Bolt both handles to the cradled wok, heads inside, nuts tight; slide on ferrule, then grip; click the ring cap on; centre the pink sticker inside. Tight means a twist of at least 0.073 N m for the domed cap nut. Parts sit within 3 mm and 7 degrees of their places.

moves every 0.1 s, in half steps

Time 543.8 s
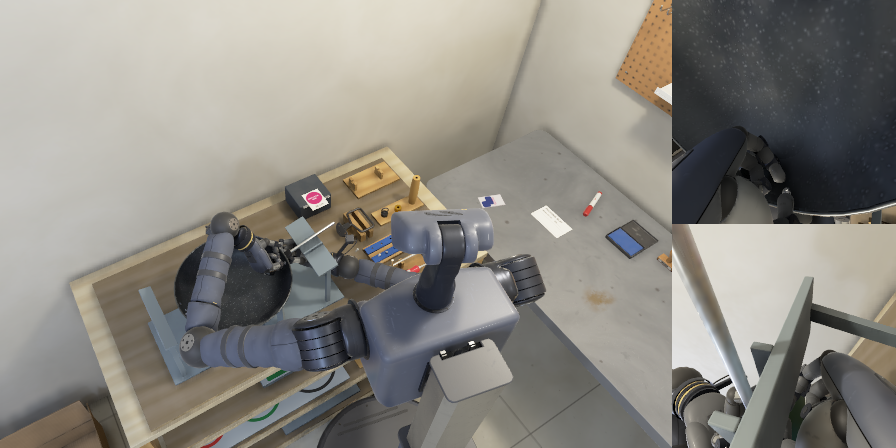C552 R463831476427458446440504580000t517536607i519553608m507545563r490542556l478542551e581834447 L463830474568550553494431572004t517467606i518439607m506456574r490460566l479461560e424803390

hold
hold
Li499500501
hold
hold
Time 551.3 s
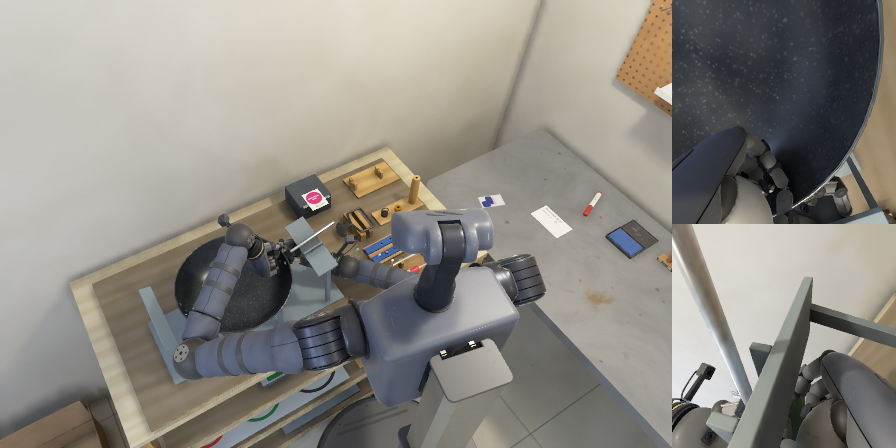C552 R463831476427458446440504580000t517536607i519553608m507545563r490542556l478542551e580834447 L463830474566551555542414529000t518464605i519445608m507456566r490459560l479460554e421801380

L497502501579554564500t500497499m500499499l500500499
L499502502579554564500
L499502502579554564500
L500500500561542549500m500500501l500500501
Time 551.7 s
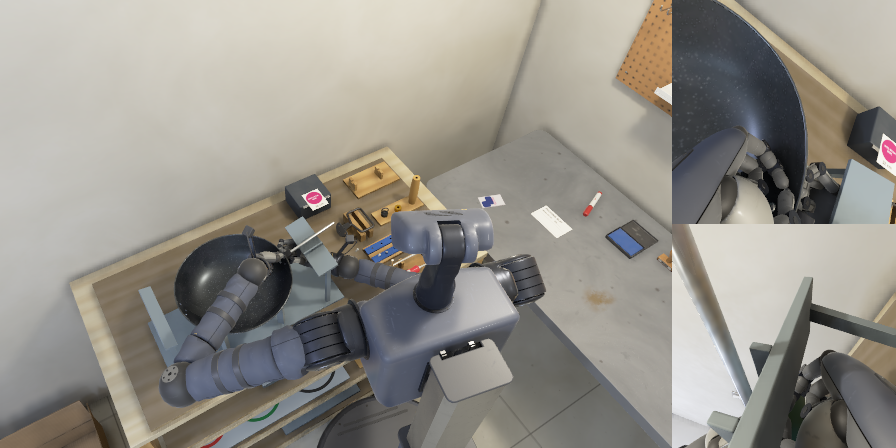C552 R463831476427458446440504580000t517536607i519553608m507545563r490542556l478542551e581834447 L462830475565549558575449459000t519465606i519446607m507455565r490458559l478460553e419795363

L503500499531520525500
Lr500500501
hold
hold
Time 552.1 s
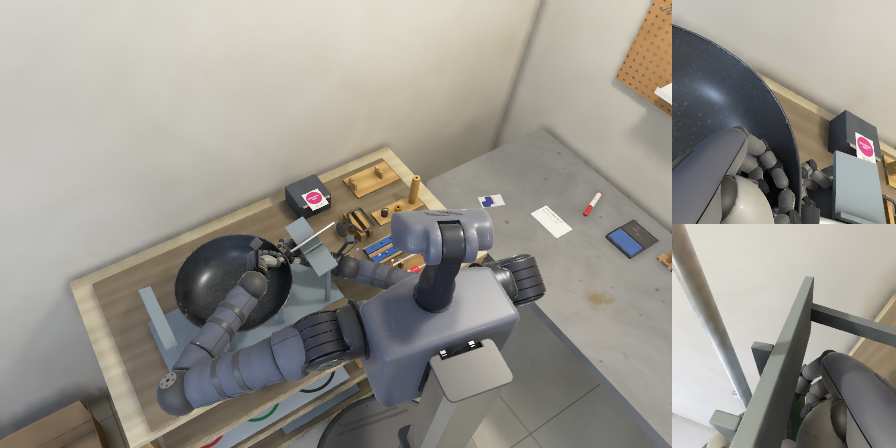C552 R463831476427458446440503580000t517535607i519553608m507545563r490542556l478542551e581835447 L462830475565549559576464446000t519464606i519446607m507456566r490458560l478460554e419794359

hold
hold
L500502500469478475500i500502499
L498502499441458451500t499499500i500501500e499514552
L501500498429450439500t500501500i500499500
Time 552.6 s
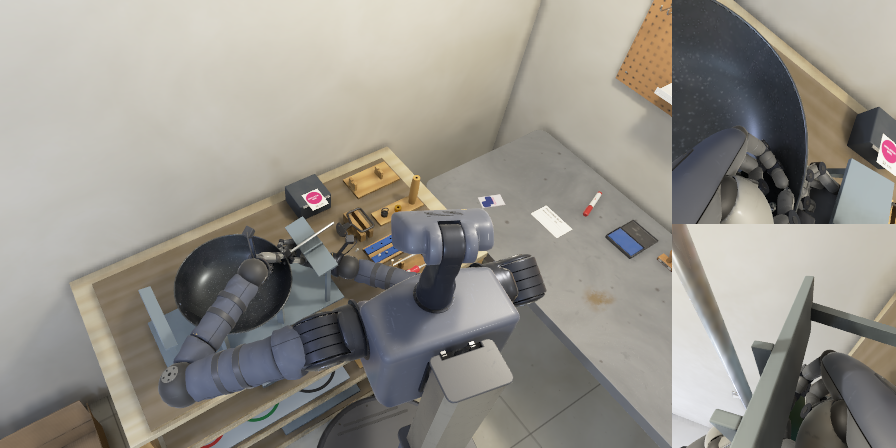C552 R463831476427458446440504580000t517536607i519553608m507545563r490542556l478542551e581834447 L462830474565550558572436475000t518465606i519446607m507456566r490458560l478460554e419795364

L503500499423446437500t501502500i500498500
L503498499421446436500t501504500i500496500
L503496499422446434500
L502496501422446434500
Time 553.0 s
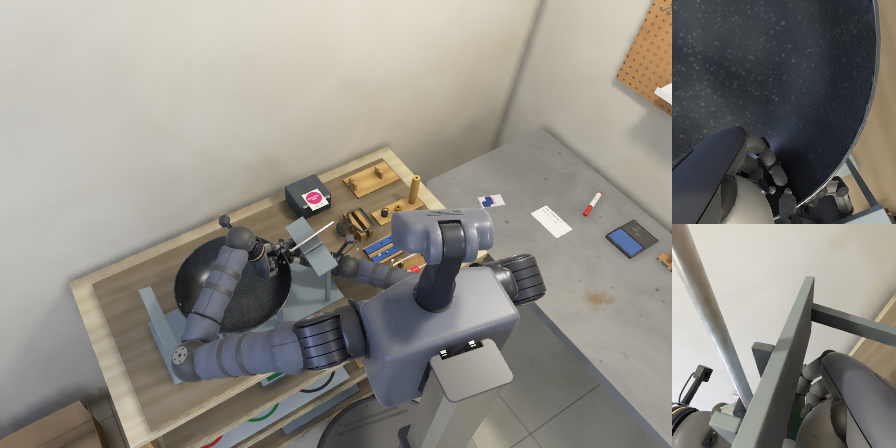C552 R462830476427458446440504580000t517536607i519553608m507545563r490542556l478542551e580834447 L463830474566550555530414542004t519468606i519443607m507456566r490458560l478460554e421801380

L502496501425450438500t499499500i499497500m500501504r500501503l500501502
L502496501445466456500m500501505r500501504l501502503
L504498502469482475500m499500506r500501504
L504500502487492490500r500501503l501501502
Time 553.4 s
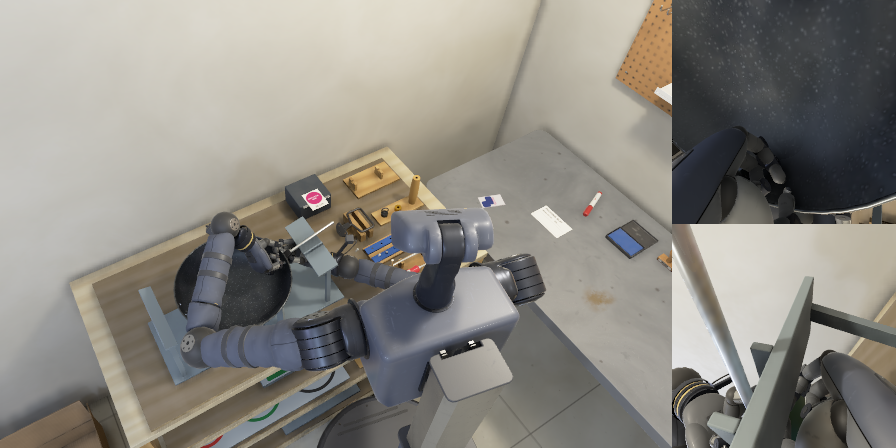C552 R463831476427458446440504580000t517536607i519553608m507545563r490542556l478542551e580834447 L463830474569550553495431572003t518467606i518440607m506456572r490459564l479461557e424804390

Li500499501l500500502
Lm500500501
Lt499500500
hold
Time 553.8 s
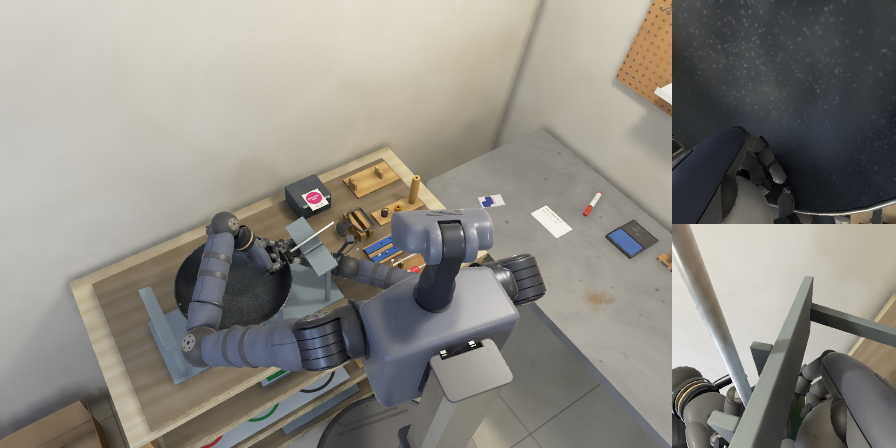C552 R463831476427458446440504580000t517536607i519553608m507545563r490542556l478542551e580834447 L463830474568550553495431572003t518467606i518440607m506456573r491460565l479461558e424804391

Li499499501
hold
Lt500500501
hold
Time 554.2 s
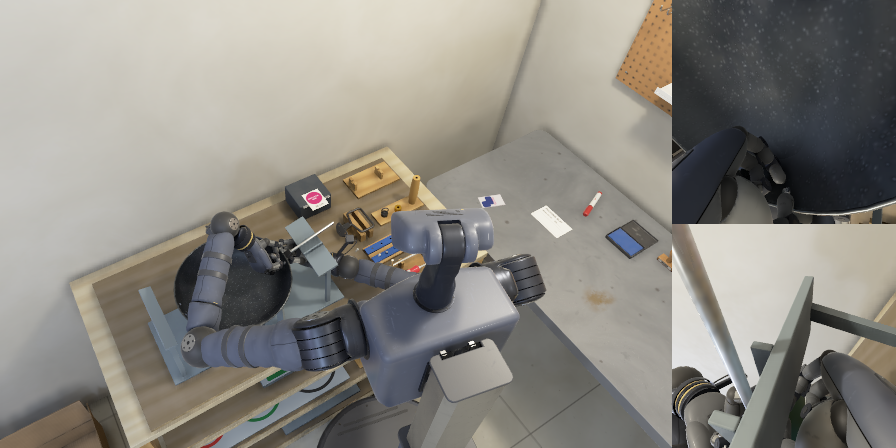C552 R463831476427458446440504580000t517536607i519553608m507545563r490542556l478542551e580834447 L463830474568550553495431572003t517466606i518440608m506456573r491460565l479461558e424804391

Li499498501
Lt500496500i500504500m500500501r500500501l500500501
hold
Lt500496500i500505500
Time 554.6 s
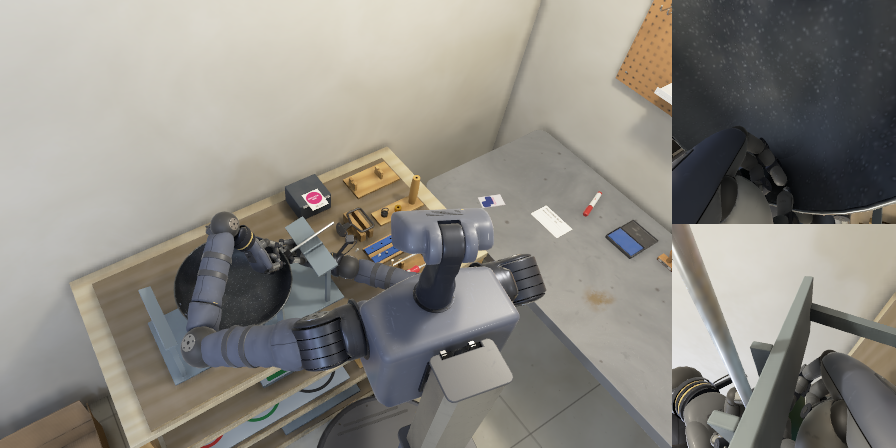C552 R463831476427458446440504580000t517536607i519553608m507545563r490542556l478542551e580834447 L463830474568550553495431572000t517464607i518443608m506457574r491460566l478461559e424804391

Lt500502500i500505500
Li500505500
Lt500501499i500501499
Lt501497498i501501498m500500499r500500499l501499499
Lt501496498i501501498m500500497r500500497l501499498
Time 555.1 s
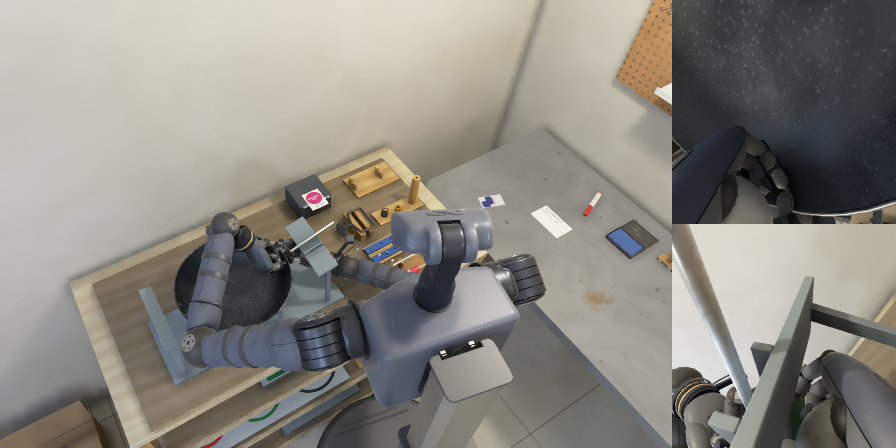C552 R463831476427458446440504580000t517536607i519553608m507545563r490542556l478542551e580834447 L463830474569550553495431572000t517465606i519446608m506457574r491460566l479461559e424804390

Lt501496499i501503498l501500497
Lm500500497r500500497l500500497
Lm500500497r500500497
Lt500497499i500504498m500500497l500499498
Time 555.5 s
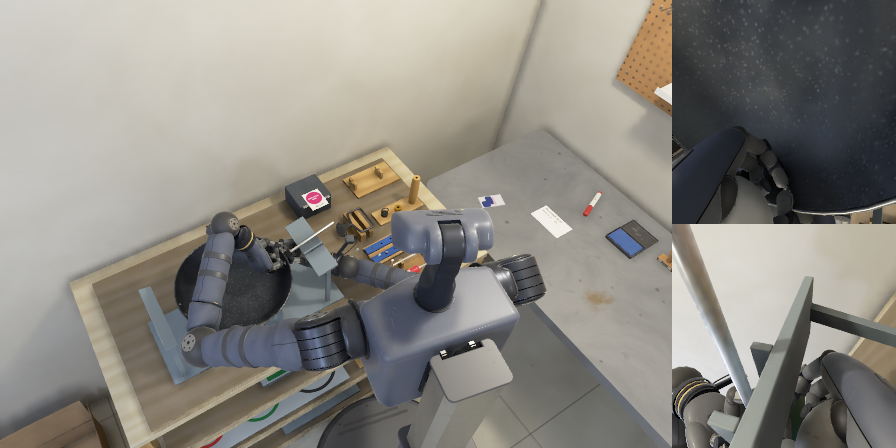C552 R463831476427458446440504580000t517536607i519553608m507545563r490542556l478542551e580834447 L463830474569550553495431572000t518464605i519446608m506456570r491460562l479461556e424804391

L500502500518512515500r499499498
L500502500550532540500e483484464
L500502500572548559500
L499502497578554566500
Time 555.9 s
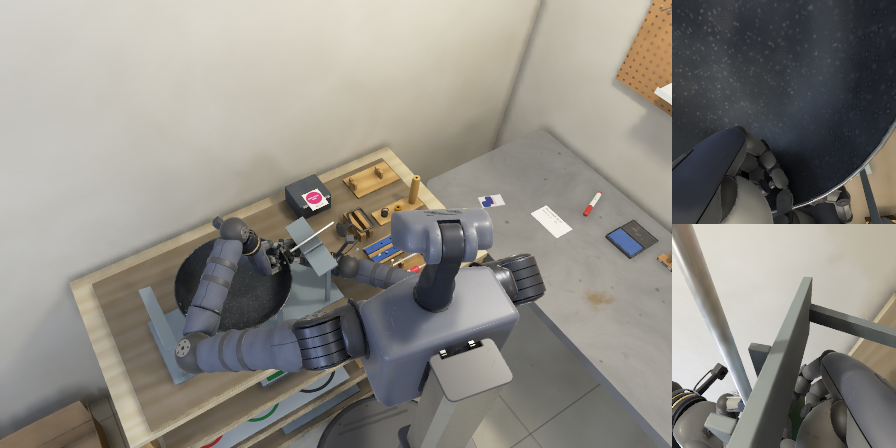C552 R463831476427458446440504580000t517536607i519553608m507545563r490542556l478542551e580834447 L463830474567551555528415545000t518464605i519446607m506457568r490459560l479460554e422801384

L500502500578554566500
L499502502579554564500
L499502502580554565500
L497500503580554565500
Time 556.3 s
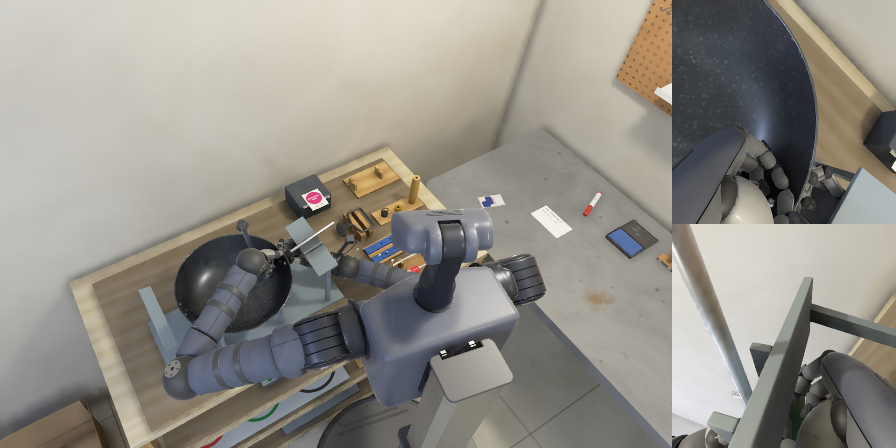C552 R463831476427458446440504580000t517536607i519553608m507545563r490542556l478542551e580834447 L462831475565550558572435476000t518465606i519446607m506457568r490459560l479460554e419796367

L500500500561542549500
L503500499531520525500
hold
R497500501498500499500 Lt499496498m500499499r500499499l500500499
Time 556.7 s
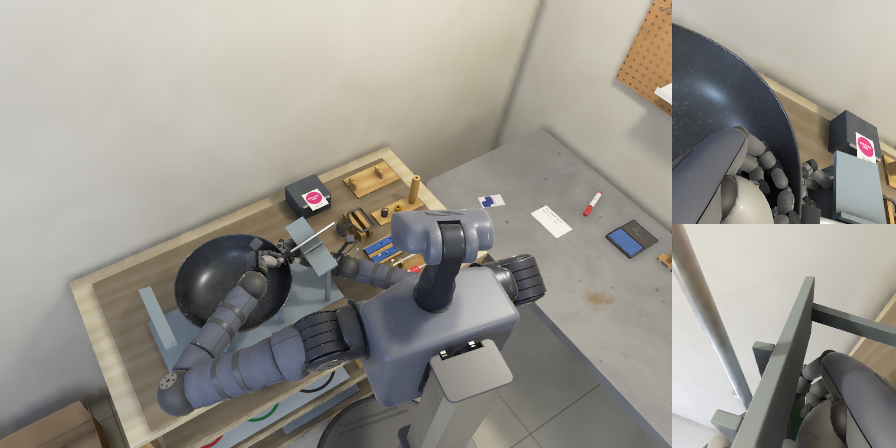C552 R463830476427458446440503580000t517535607i519553608m507545563r490542556l478542551e581834447 L462830475565549559576464446000t518465606i519446607m506457568r490459560l479460554e419794359

hold
Lm500499498r500499498l500499498
hold
Lr500499500l501500500
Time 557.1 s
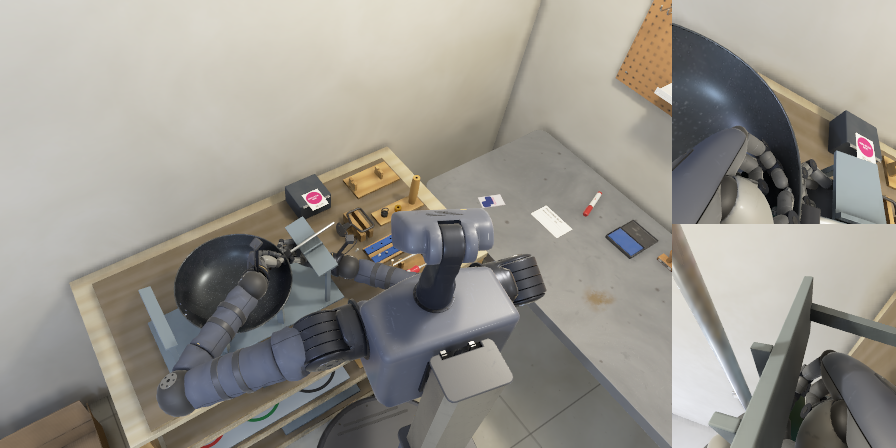C552 R463831476427458446439504579000t517535607i519553608m507545563r490542556l478542551e580834447 L462830475565549559576464446000t518465606i519446607m506455566r490458558l478459553e419794359

L500502500484488486500t500498499i500501500m500500501r500500501l500500501
L500500500456468462500t501500500i500501500m500500501e495506540
L501500498434454446500t500502500i500498500
L501498498425450438500t500503500i499497500
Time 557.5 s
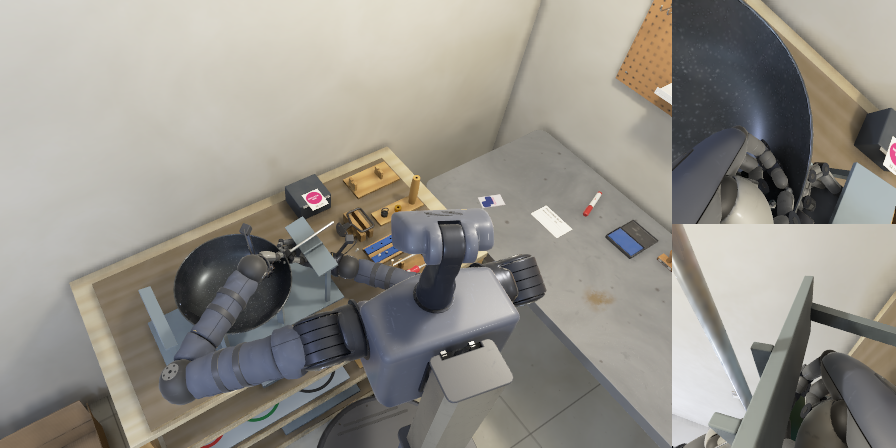C552 R462830476427458446439504579000t518535607i519553608m507545563r490542556l478542551e580834447 L462830474565550558569430483000t518466606i519445607m506455567r490458559l478459554e419795366

L503498499421448436500t500503500i500496500
L503496499421446436500i500497500l500501500
L503496499421446436500t500499500i500497500m500501503r500500502l500500502
L501496498422446434500i499497501m500501505r500500503
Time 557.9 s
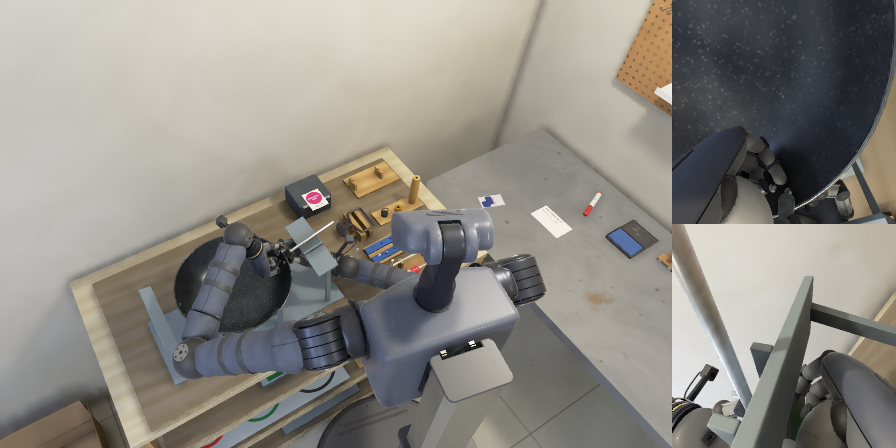C552 R462831476427458446439504579000t518535607i519553608m507545563r490542556l478542551e580834447 L463830474567551555523416549003t518467606i519441607m506456568r490458560l478459555e421801382

L502496501434456446500m500500505r500499503l500500502
L503498503458474466500m500501503r500500502l500500502
L504500502480488482500m500500502r500500502
Lm500500502
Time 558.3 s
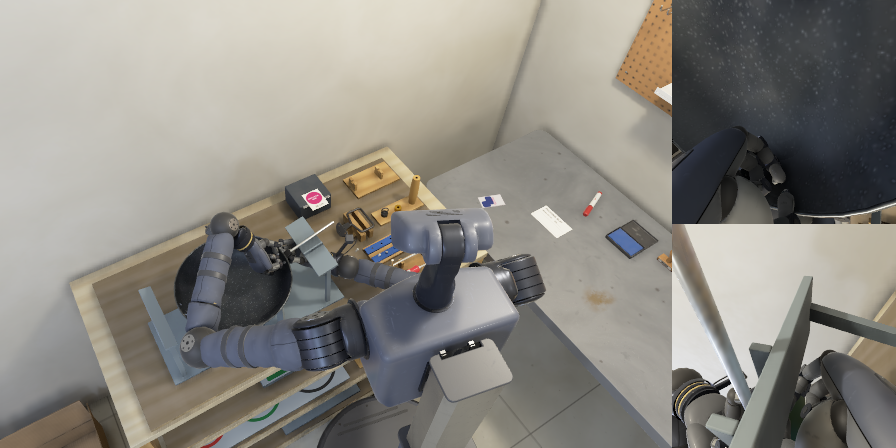C552 R462831476427458446439504579000t518535607i519553608m507545563r490542556l478542551e580834447 L463830474569550553494431572003t518466606i518439608m506457573r490458563l478459557e424804390

R501498498 L504498500r500501501l501500501
Lr500501501
Lt499500500
Lr500501501l500501501
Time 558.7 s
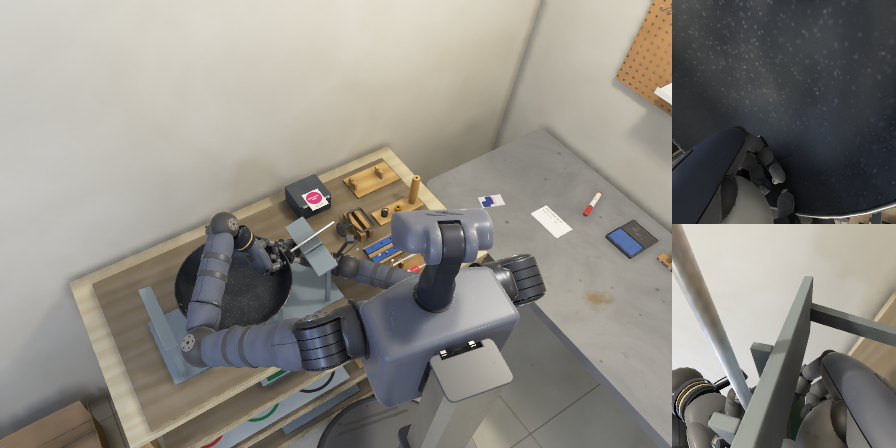C552 R463831476427458446439504579000t518535607i519553608m507545563r490542556l478542551e581834447 L463830474569550553494431572003t518466606i518439608m506457574r490459564l478459558e424804390

Lt500498500i501505500r500501502l500502502
Lt500501500
Lt500501500i500505500
Li500505500
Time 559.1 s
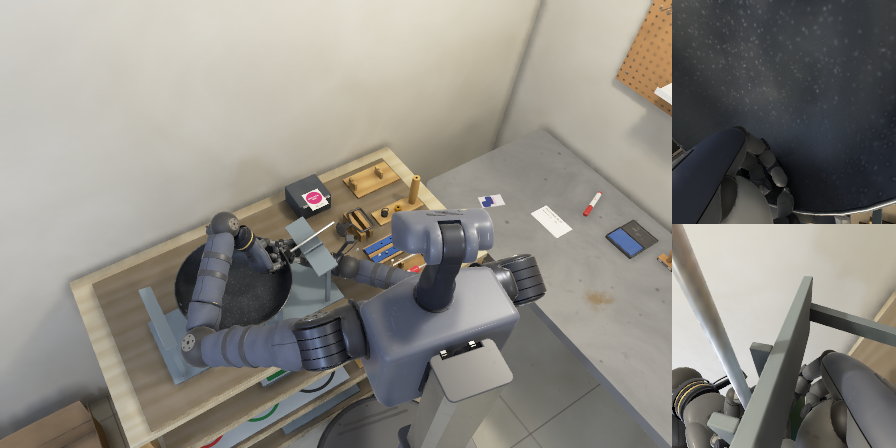C552 R463831476427458446440504580000t518535607i519553608m507545563r490542556l478542551e581834447 L463830474569550553495431572001t517466606i519444608m506456574r490460566l478461560e424804390

Li500505500
Lt500500501i500501499
Lt500496499i500502498m500500499r500500499l501499499
Lt501494498i501504497m500500497r500500497l501499497
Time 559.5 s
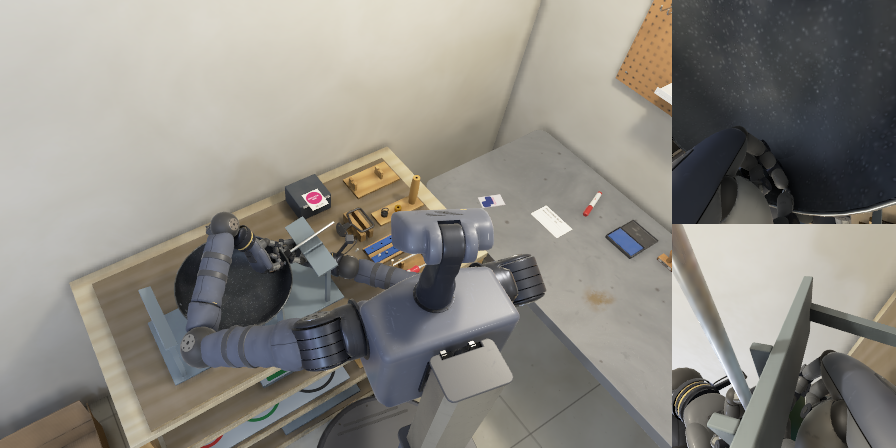C552 R463831476427458446439504579000t518536607i519553608m507545563r490542556l478542551e580834447 L463830474569550553495431572000t517466606i519446608m507456573r490460566l479461559e424804390

Lt501496498i501504498
Lm500500497r500500497l500500497
Lm500500497r500500497l500500498
Lt500496499i501505497m500500497r500500497l500500498
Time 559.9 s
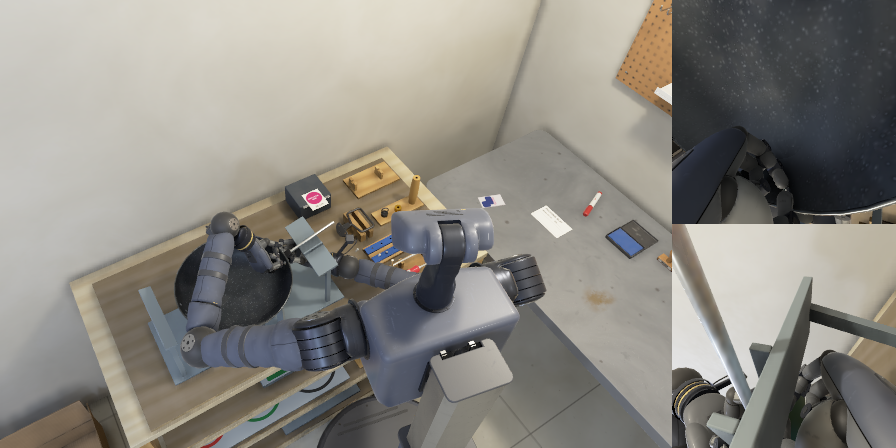C552 R463831476427458446439504580000t518536607i519553608m507545563r490542556l478542551e580834447 L463830474569550553495431572000t518465605i519446608m507456569r490460562l479460555e424804390

L500502500518510515500m500500497r500500497l501499498
L500502500549532542500
L498502499571548561500i501506496m500500497r500499497l500499498
L499502497578554566500
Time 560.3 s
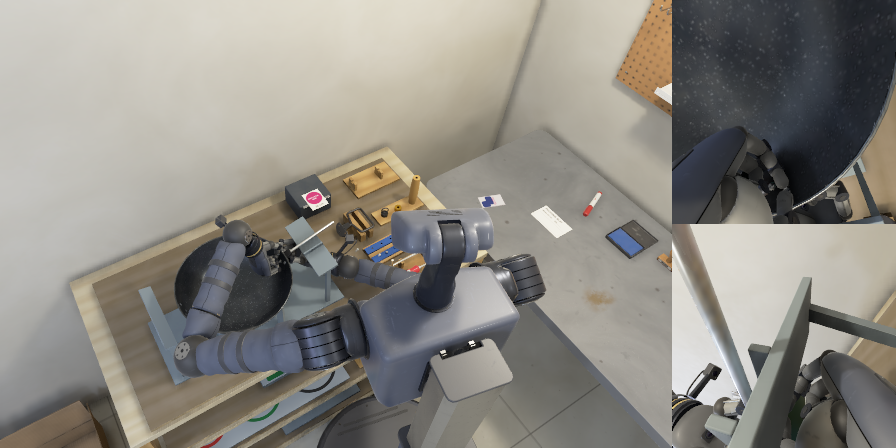C552 R463831476427458446439504579000t517536607i519553608m507545563r490542556l478542551e580834447 L463830474566551555535414537000t518465606i520447607m507456566r490460559l479459553e422802384

L498502499579554564500e482474424
L499502502579554564500t500498499i499500501m500499499r499499499
L497502501578554566500t500497499i499500501m500499500r499499500
L497502501578554566500m500500501r500499501l500500501
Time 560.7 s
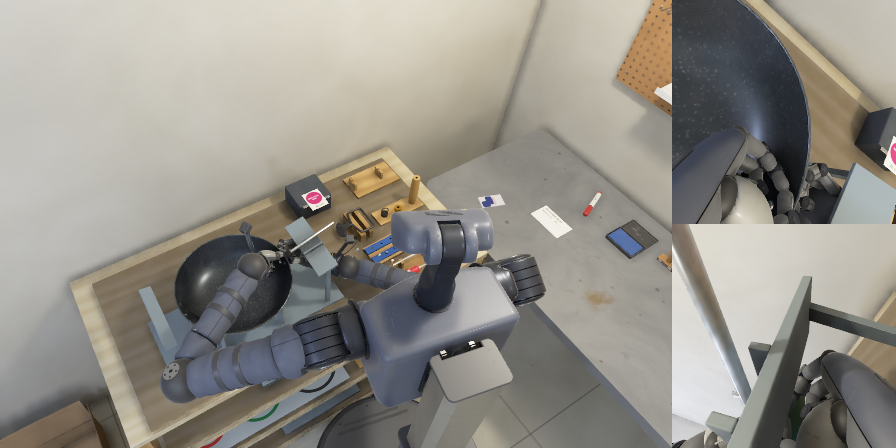C552 R463831476427458446439504579000t517536607i519553608m507545563r490542556l478542551e581834447 L462830475565550558574442467000t518464606i520450605m507455565r490459558l478459553e419796367

L500502500561542549500m500500502
L503502499531520525500t500496498i500501501r500500501
Lr500500501
hold
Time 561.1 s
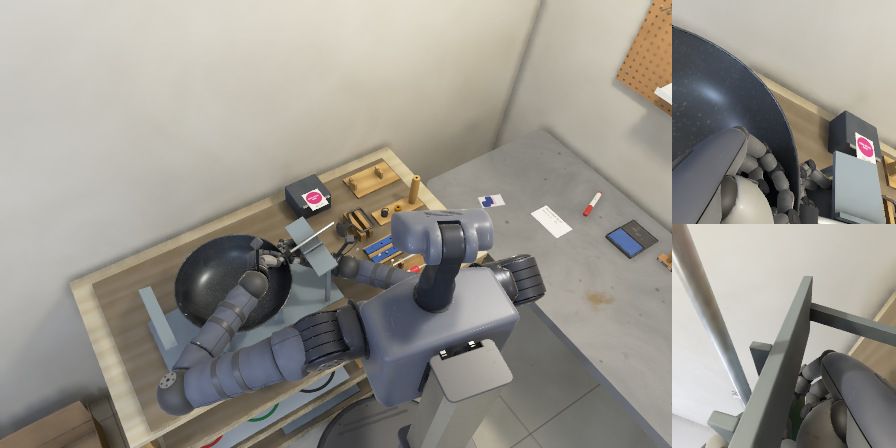C552 R463831476427458446439504579000t517535607i519553608m507545563r490542556l478542551e581835447 L462830475564549559576464446000t518464606i520451605m507456566r490458559l478459553e419794359

L500504500
hold
L500504500483488484500i500500501m500500501r500500501l501501501
L498502499456468462500t499499499i499496502m500501503r500501503l500500502
L499502497434454446500t499502500i498490503m500501504r500501505l501501505e500516559
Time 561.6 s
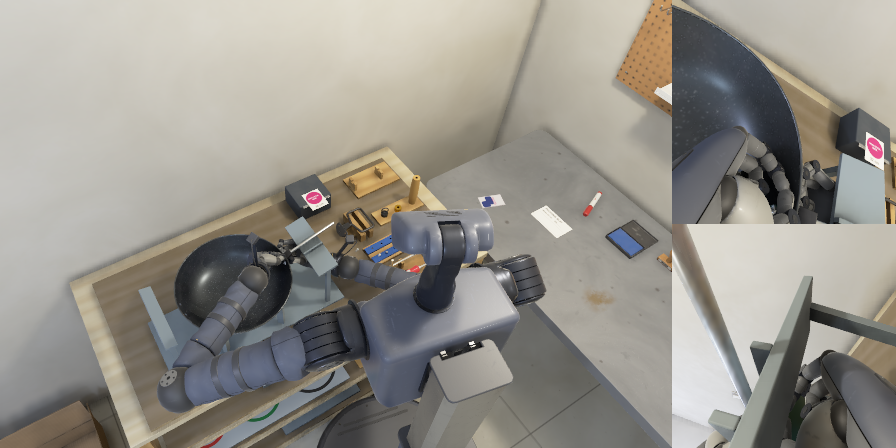C552 R463831476427458446440504580000t517536607i519553608m507545563r490542556l478542551e581835447 L462830475565549558575448461000t518464606i520450605m507456567r490459560l478460555e419795363

L501500498427450439500t499503500i498489503r500501505l500501504
L503500499423448437500i498490502m500500502r500501503
L503498499421446436500t500502500i500496500m500500502r500500502l500500501
L503494499420446435500i500499500l501500501
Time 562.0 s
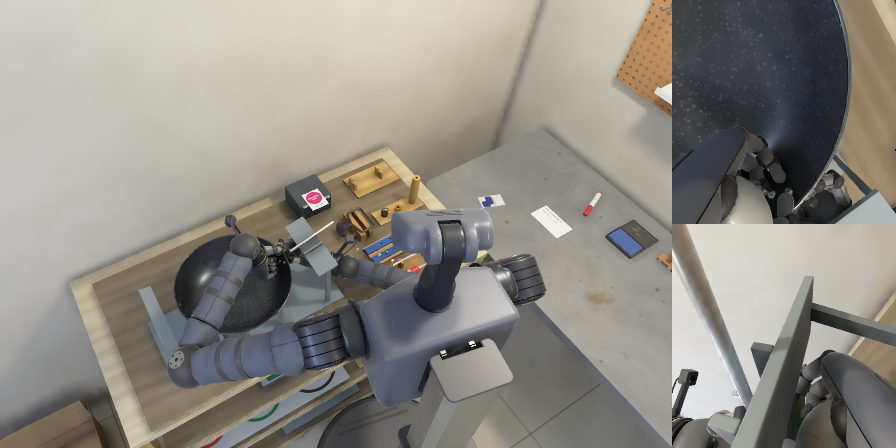C552 R462830476427458446439504580000t517536607i519553608m507545563r490542556l478542551e580834447 L463830474566551556544414526004t517467606i518438608m507457571r490460565l478461559e421800378

L502494501422446434500i500501500m499500502
L502496501434456446500m499500503
L503498503458474466500
L503500503481488485500
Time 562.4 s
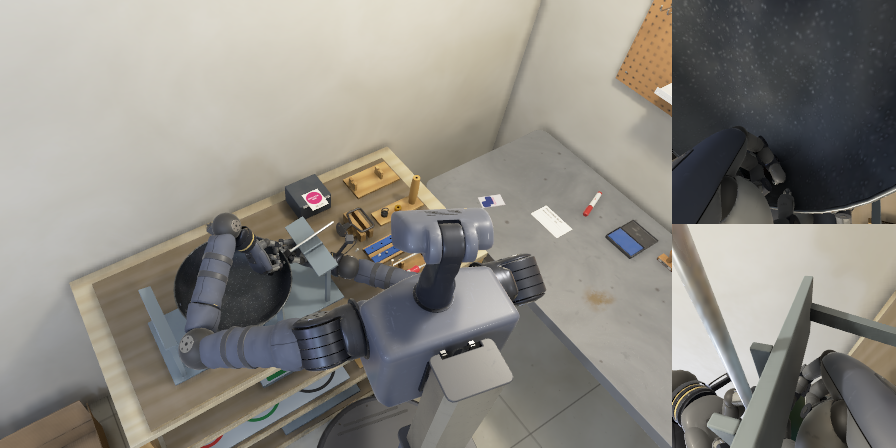C552 R462831476427458446439504579000t517536607i519553608m507545563r490542556l478542551e580834447 L463830474568550553498429570004t517467606i518439608m506457574r490459566l479461559e424803390

L504500500494496495500
hold
hold
hold
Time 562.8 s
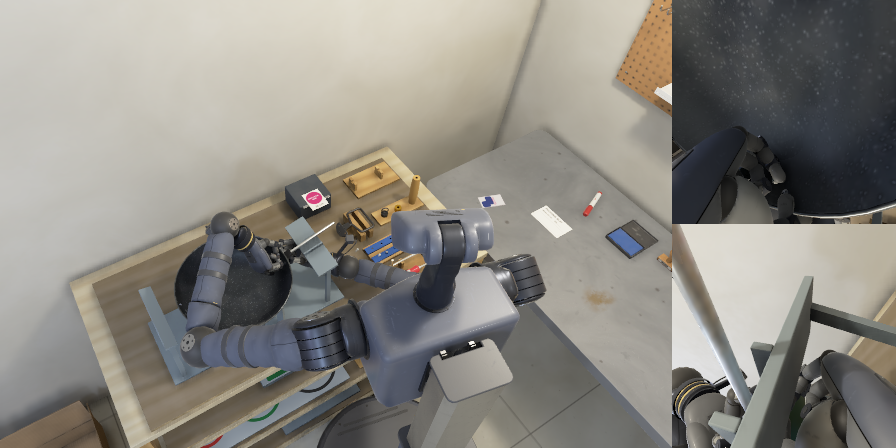C552 R463831476427458446439504579000t518535607i519553608m507545563r490542556l478542551e581834447 L463830474568550553495431572004t517467606i518439608m506457574r490459566l479461559e424804390

hold
Lt500495500i500505500
hold
Lt500500501i501505500
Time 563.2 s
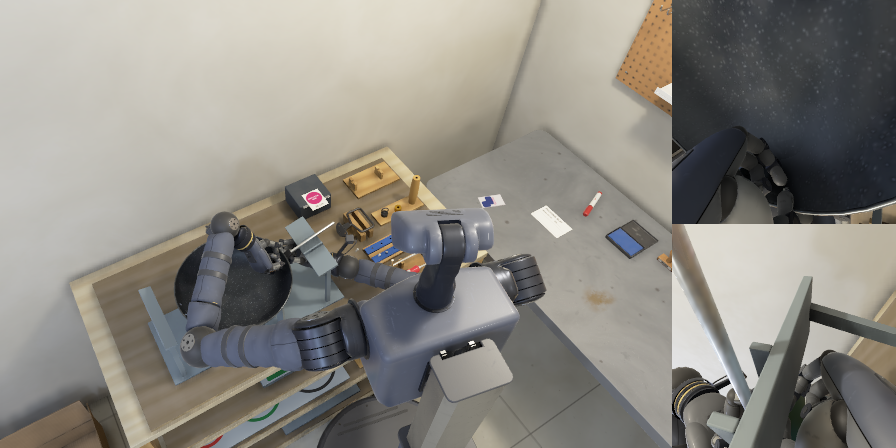C552 R463831476427458446440504580000t517536607i519553608m507545563r490542556l478542551e581834447 L463830474568550553495431572000t518464606i518443608m506457574r490459566l479461559e424804390

L502500501t500503500i501505500
Li501505500
Lt500501500i500500499
Lt500497499i500502498m500500499r500500499l500500499
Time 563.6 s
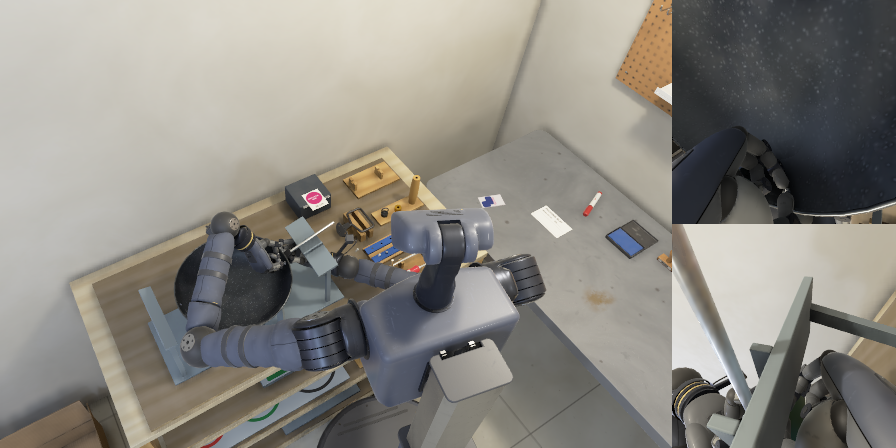C552 R462831476427458446439504580000t517536607i519553608m507545563r490542556l478542551e580834447 L463830474568550553495431572000t518466606i519446608m506457574r490459566l479461559e424804390

Lt500494498i500504497m500500497r500500497l500500497
Lt500496499i500503499
Lm500500497r500500497
Lm500500497r500500497l500500498
Lm500500497l500499498
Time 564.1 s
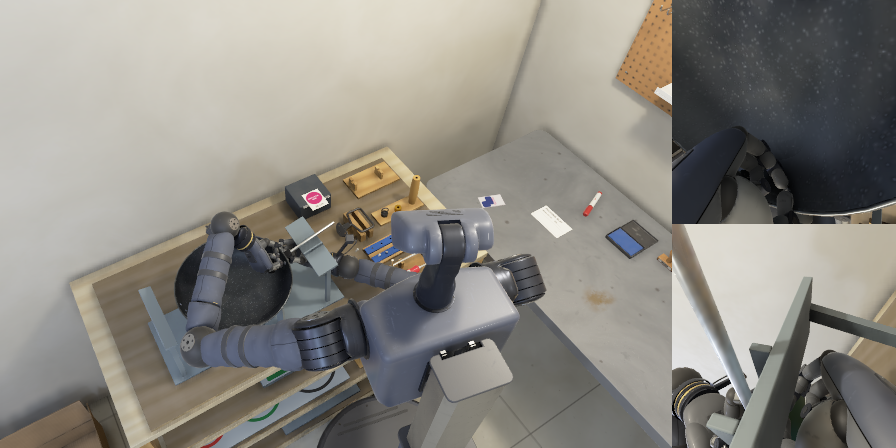C552 R463831476427458446439504579000t517536607i519553608m507545563r490542556l478542551e580834447 L463830474568550553495431572000t518465606i519446607m506457570r490460562l479461556e424804390

L502502501518512515500
L500502500550532540500m500499498r500499499
L501502498572548559500
L501502498578554566500
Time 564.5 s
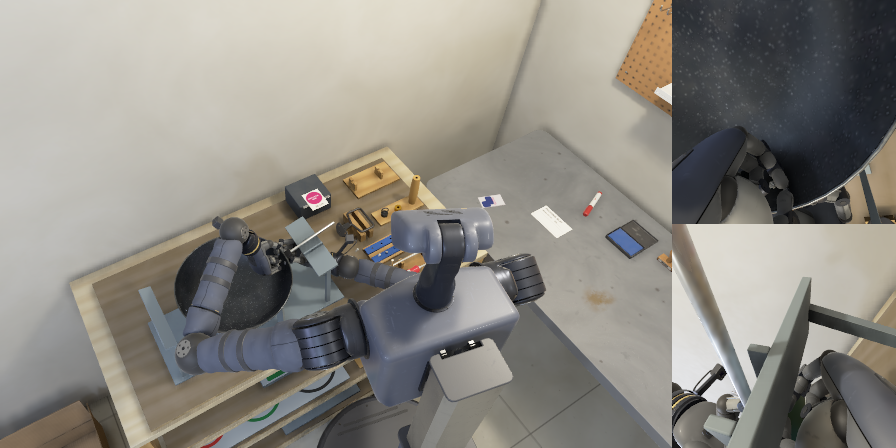C552 R463831476427458446439504579000t517536607i519553608m507545563r490542556l478542551e580834447 L463830474567551555528415545000t518464606i519446607m506456568r490459560l479460555e422802384

L500502500578554566500
L499502502579554564500e484470418
L497502501580556565500
L497502501580554567500
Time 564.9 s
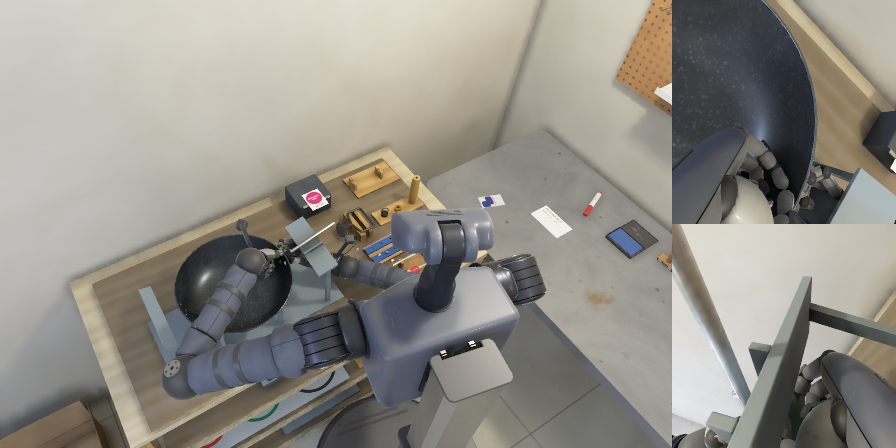C552 R463831476427458446439504579000t517536607i519553608m507545563r490542556l478542551e580834447 L462830475565550558571434476000t518465606i519447607m506456567r490459560l479460555e419796367

L501502498562542552500
L503502497531522525500
hold
hold
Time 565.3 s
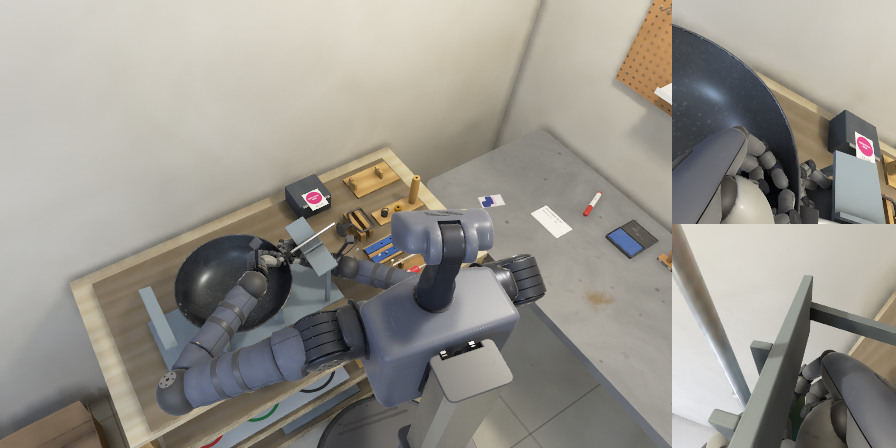C552 R463831476427458446439504579000t517535607i519553608m507545563r490542556l478542551e581834447 L462830475565549558576464446000t519464606i519446607m506456567r490459560l479460555e419793359

hold
hold
L498502499471478476500t499499499i500502499
L499502497441458451500t500501500i500501500
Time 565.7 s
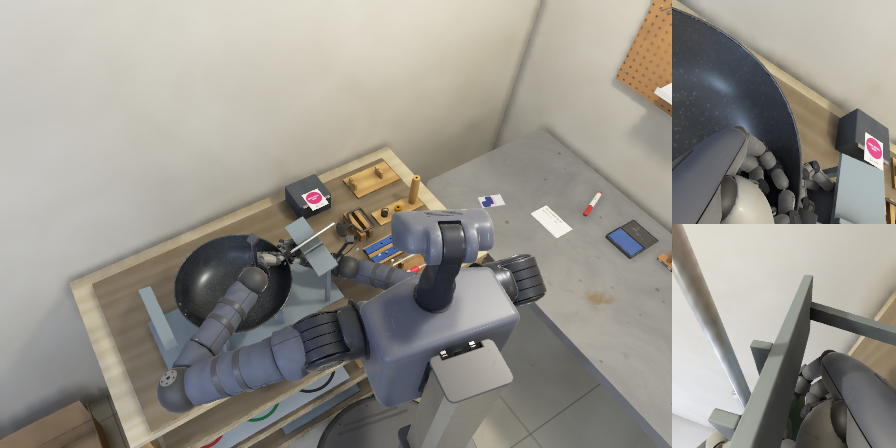C552 R463831475427458446439504579000t517535607i519553608m507545563r490542556l478542551e581834447 L462830475565549559576448460000t519465606i519447607m506456567r490459560l479460555e419794361

L501500498426450440500t500501500i500498500
L503500499423448437500t500503500i499496500e506524579
L503498499423446437500t500503500i499496500
L501496498421446436500
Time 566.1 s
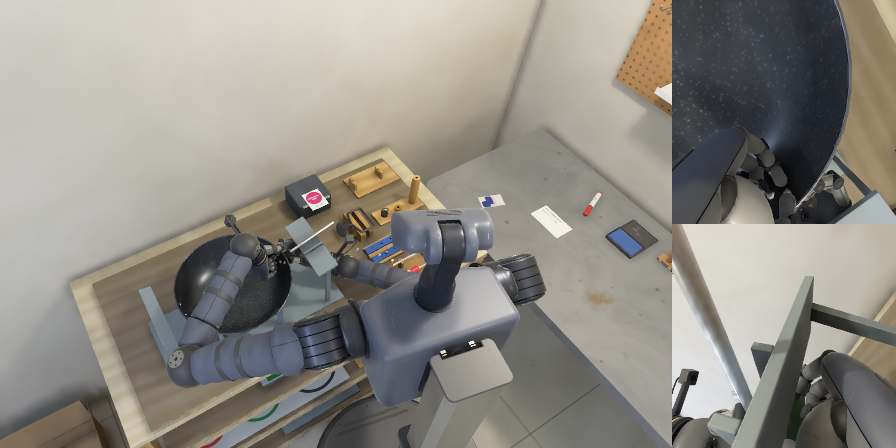C552 R462830476427458446439504579000t517535607i519553608m507545563r490542556l478542551e580834447 L463830474566551556544414526003t519468606i519443607m506456567r490459560l479460555e420799376

L501496498421448436500t499499500i499496500m500500502r500500502l500500502
L502494501427450439500i500497501m500501504r500501503
L504496502447464456500m500501505r500501504
L503500503471480476500l500500502
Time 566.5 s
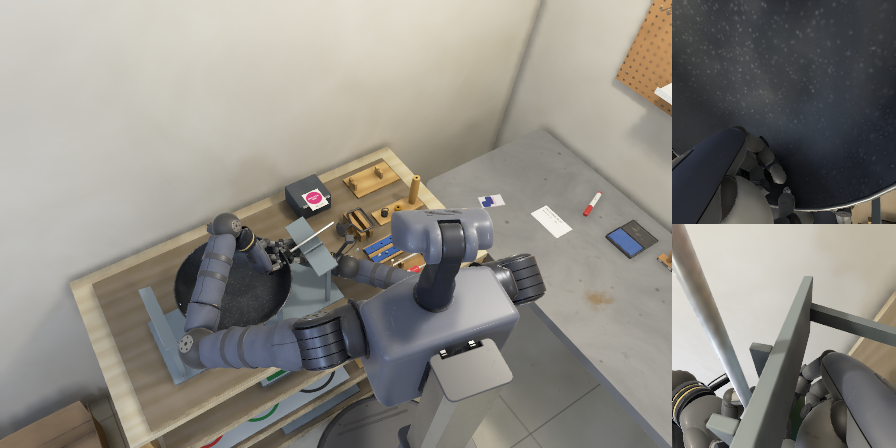C552 R462831476427458446439504579000t517535607i519553608m507545563r490542556l478542551e580834447 L463830474568550553498429570003t518467606i519440608m506457572r491460564l478460557e423803389

L504502502487492490500t499500500m500500502r500500502
Li499499500m500500502
Ll500501501
Ll501501502
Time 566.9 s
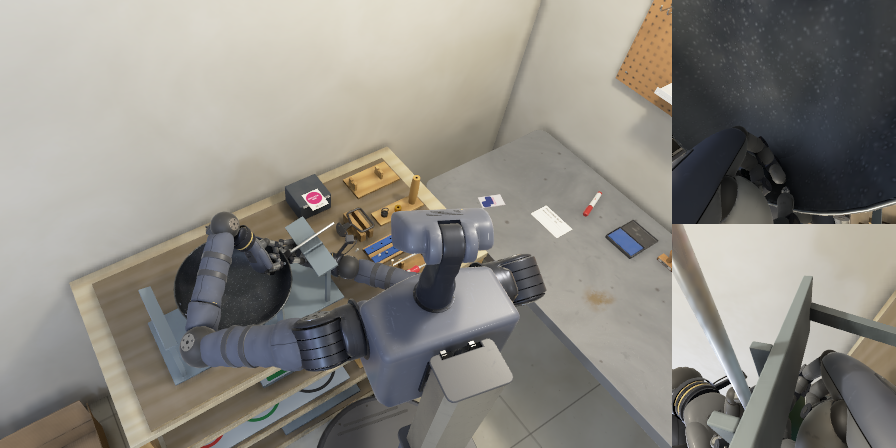C552 R463831476427458446439504579000t517535607i519553608m507545563r490542556l478542551e580834447 L463830474568550553494431572003t518466606i518440607m506457574r491460565l478460558e424803390

Rt503505498r500501499
hold
Li499498501
Lt500501501
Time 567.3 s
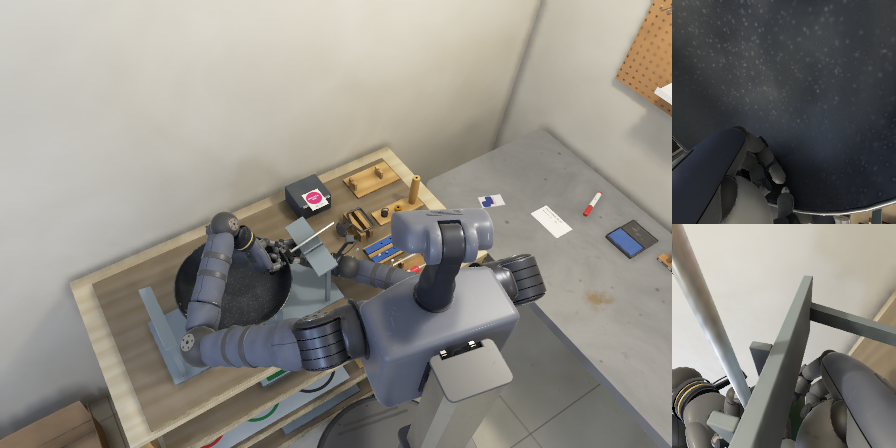C552 R463831476427458446439504579000t517535607i519553608m507545563r490543556l478542551e580834447 L463830474568550553494431572003t518466606i518440607m506457574r491460565l479461560e424803390

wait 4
Li499498501
hold
Lt500501501
hold
hold
Li499497502
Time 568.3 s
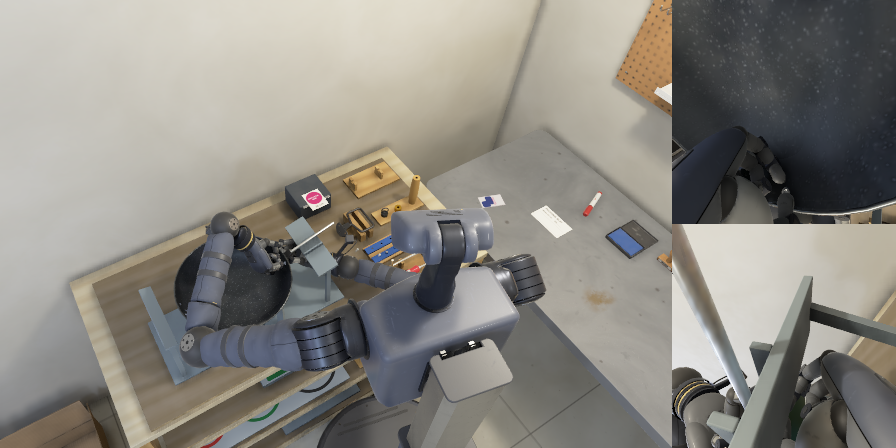C552 R463831476427458446439504580000t517535607i519553608m507545563r490543556l478542551e580834447 L463830474568550553494431572003t518466606i518440607m506457574r491460565l479461560e424803390

hold
hold
hold
Lt500497500i500503501r499500501
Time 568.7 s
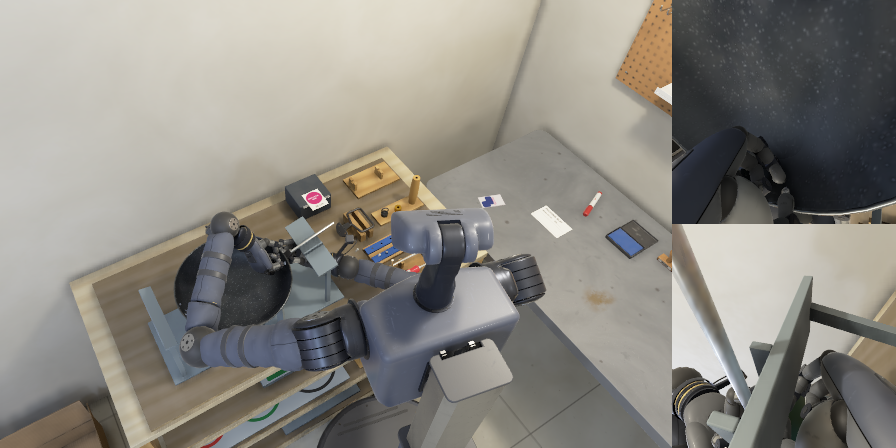C552 R463831476427458446439504579000t517535607i519553608m507545563r490543556l478542551e580834447 L463830474568550553495431572003t517467607i518440608m506457574r491460565l479461560e424803390

Lt500496500i500505500
Lt500496500i501505500
Lt500502500i501506500
Li501505500
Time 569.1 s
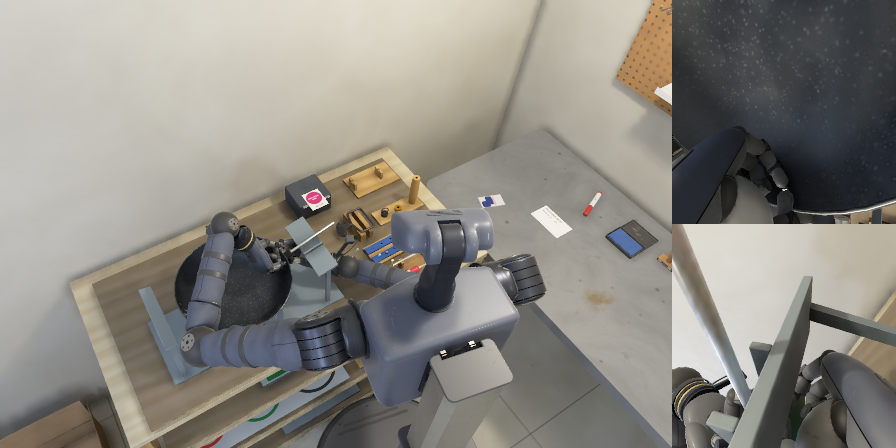C552 R463831476427458446440504580000t517536607i519553608m507545563r490543556l478542551e580834447 L463830474568550553494431572000t518465606i519446609m506457574r490460566l479461560e424803390

Lt500500499i500501499
Lt500496498i500501498m500500498r500500498l500500498
Lm500500497r500500497
L500500500t500495498i500503498m500500497l500500497
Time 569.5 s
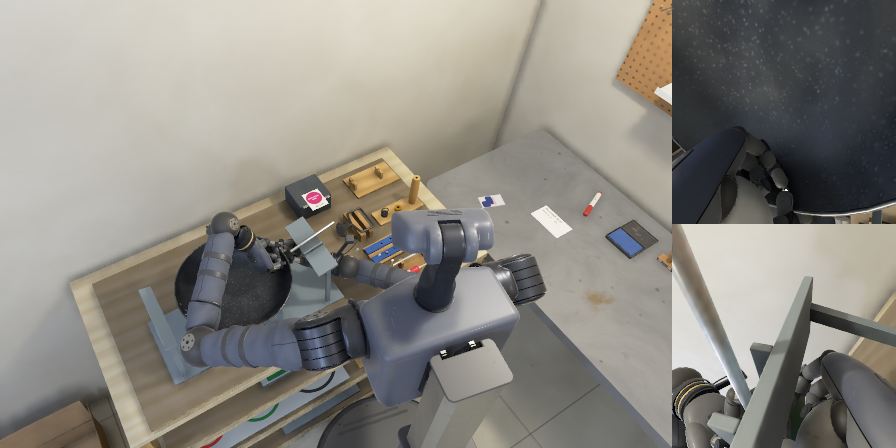C552 R463831476427458446439504579000t518536607i519553608m507545563r490543556l478542551e580834447 L463830474568550553494431572000t518464605i519446608m506457571r490460564l479461558e424803390

Lt501496499m500500497r500500497
Li501504498m500500497l501500498
Li501505498m500500497r500499497l501499498
L500500500506504505500t500495498i501505497m500500497l501499498
L500502500533522528500
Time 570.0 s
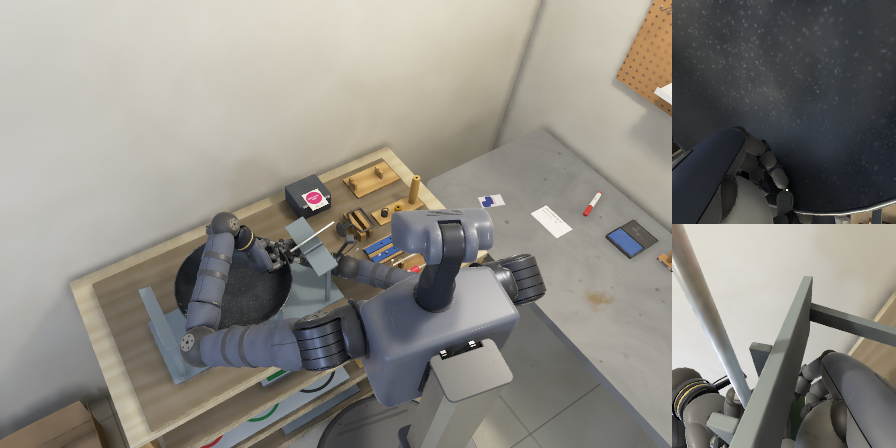C552 R462831476427458446440504580000t518536607i519553608m507545563r490543556l478542551e580834447 L463830474568550553496430571000t518464606i519446608m506457568r490459560l479460555e424803390

L500502500562542552500t500494498i501507496m500500497r500499497l500500498
L501502498575552562500i501506497l500500498
L501502498579554564500t500496499i500503499m500499498
L500502500580556565500
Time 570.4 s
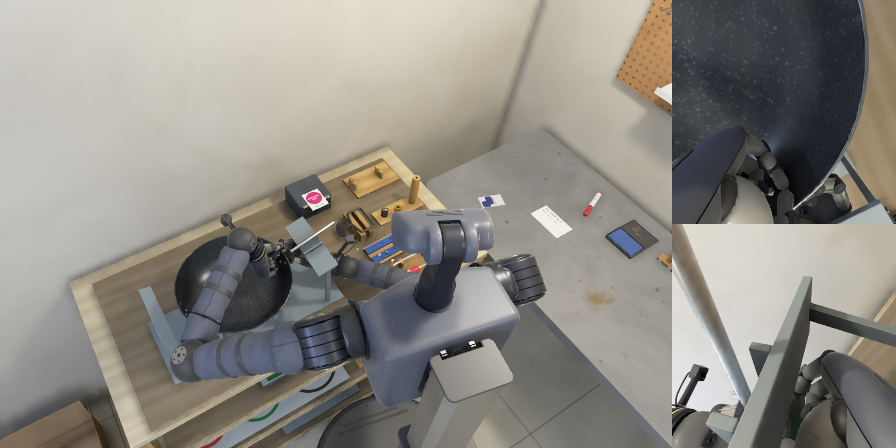C552 R463831476427458446439504579000t518536606i519553608m507545563r490543556l478542551e580834447 L463830474566551556548415521000t518465606i519447607m506456565r490459558l479459553e420800378

L499502502580556567500m500499501r500500501l500500501
L499502502580554567500e490468419
L499502502574550560500
L503502499546532538500
